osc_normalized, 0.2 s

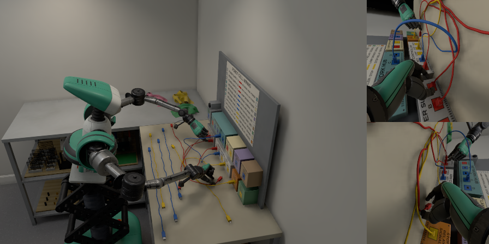R 649 -235 14, 71 -8 -70, 11 99 0, 18, tips 15 22 124, 15 67 126, 7 44 74, -10 40 66, -21 39 59. L 701 123 57, 70 0 -72, 0 100 0, 17, tips 15 -25 125, 15 -70 125, 6 -43 74, -10 -40 66, -22 -39 59. Base. Camera 248 -1470 1091, 17 86 -48, 98 -19 -1

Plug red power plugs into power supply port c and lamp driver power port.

[0.001, 0.001, 0.006, 0.000, 0.000, 0.000, 0.66, 0.000, 0.008, 0.001, 0.000, 0.000, 0.000, 0.000, 0.000, 0.000, 0.000, 0.000, 0.000, 0.000, 0.000, 0.000, 0.000, 0.000, 0.000, 0.000, 0.000, 0.000, 0.66, 0.000, 0.000, 0.000, 0.000, 0.000, 0.000, 0.000, 0.000, 0.000, 0.000, 0.000, 0.000, 0.000, 0.000, 0.000, 0.000, 0.000, 0.000]
